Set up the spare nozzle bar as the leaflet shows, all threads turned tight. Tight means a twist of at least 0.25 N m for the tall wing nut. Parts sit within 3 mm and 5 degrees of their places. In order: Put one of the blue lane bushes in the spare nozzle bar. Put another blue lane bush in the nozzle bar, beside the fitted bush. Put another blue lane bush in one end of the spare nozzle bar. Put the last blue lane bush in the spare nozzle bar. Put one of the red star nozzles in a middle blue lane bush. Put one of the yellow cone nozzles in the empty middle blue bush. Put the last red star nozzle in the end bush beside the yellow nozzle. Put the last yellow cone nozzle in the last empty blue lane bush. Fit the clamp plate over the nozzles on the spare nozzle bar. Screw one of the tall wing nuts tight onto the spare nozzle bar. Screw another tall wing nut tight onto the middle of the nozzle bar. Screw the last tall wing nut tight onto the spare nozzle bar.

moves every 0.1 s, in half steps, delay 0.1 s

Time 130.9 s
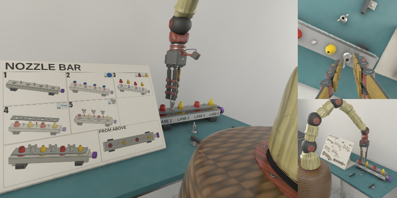C513 R529530415500600500449500414025e543388341

R501498498501392498500
R500496497500392500500
R501496498500392500500
R501496498500394500500
R501498498500394500500
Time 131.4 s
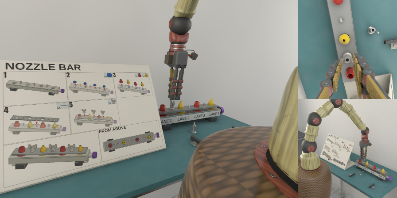C513 R529530415500600500542500409025e543388341

R501498498500392500500
R501498498501392498500
R501496498501392498500
R501500496500398500500
R501516496500436500500
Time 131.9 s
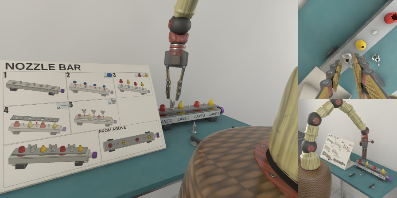C513 R529530415500600500599500483025e543388341

R501532498500476500500
R500536500
R500526500
R502512497
R502500497
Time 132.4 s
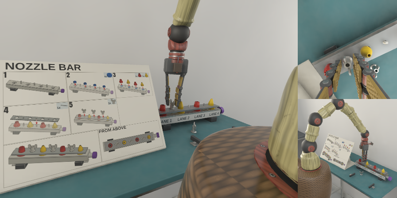C513 R529538415500600500600500502025e542392345

hold
hold
R498498499500502500483
R500498500500506500500
R501496498500516500500
